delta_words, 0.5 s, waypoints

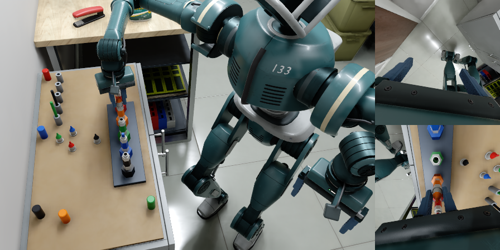R -192 803 761, 0 100 0, -92 0 -40, 24. L 316 663 326, 0 100 0, -71 0 70, 110. Base. Camera 939, 3 77 64, 100 -4 0

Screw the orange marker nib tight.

R right 0 ccw 64 tipleft 1 L right 0 B500500500
